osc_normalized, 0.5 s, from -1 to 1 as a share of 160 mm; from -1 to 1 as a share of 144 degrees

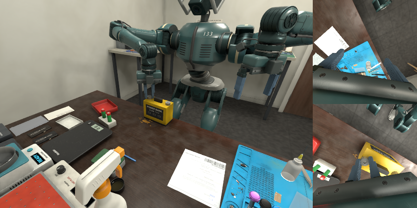R 420 -88 117, 0 0 -100, -67 74 0, 21. L 401 323 231, 0 -1 -100, -76 65 -1, 110. Base. Camera 950 317 436, -72 -49 -48, -57 82 0

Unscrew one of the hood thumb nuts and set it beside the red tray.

[0.000, 0.000, 0.000, 0.000, 0.000, 0.046, 0.34, 0.000, 0.000, 0.000, 0.000, 0.000, 0.000, -1.00, 0.000, 0.000, 0.000]
